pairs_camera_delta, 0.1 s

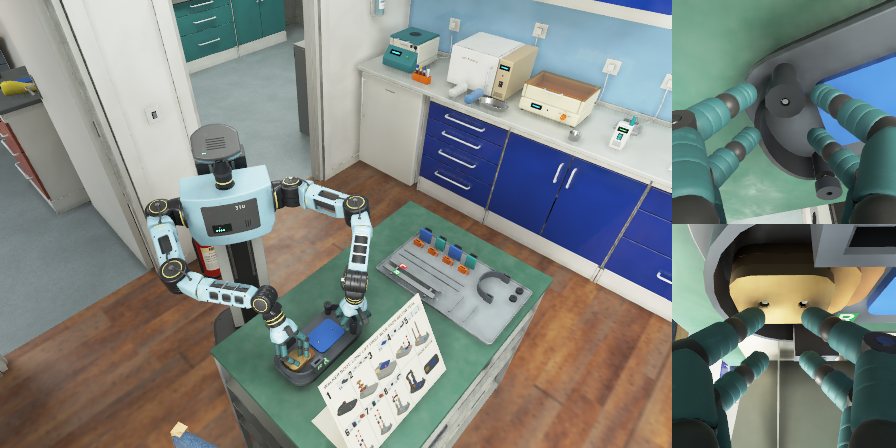R -119 418 1380, 44 86 24, 67 -50 55, 24, tips 19 -20 131, 19 20 131, -19 20 131, -19 -20 131. L 54 325 1480, -3 69 72, -91 28 -30, 36, tips 18 26 131, 19 -26 131, -19 -26 131, -19 26 131. Base. Camera 1314, -1 -74 -67

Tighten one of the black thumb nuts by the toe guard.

R: position x=+0 y=+5 z=+3 rotation rx=+0.0 ry=+0.0 rz=+0.1 grip=+5 thumb thumb_x=+1 thumb_y=-1 thumb_z=+0 index index_x=+0 index_y=+3 index_z=+1 middle middle_x=+0 middle_y=+0 middle_z=+0 ring ring_x=+0 ring_y=+0 ring_z=+0 | L: position x=-1 y=-1 z=+2 rotation rx=+1.5 ry=+0.4 rz=+0.9 grip=-1 thumb thumb_x=+0 thumb_y=+0 thumb_z=+0 index index_x=+0 index_y=+0 index_z=+0 middle middle_x=+0 middle_y=+0 middle_z=+0 | base forward=+0 left=+0 turn_left=+0.0
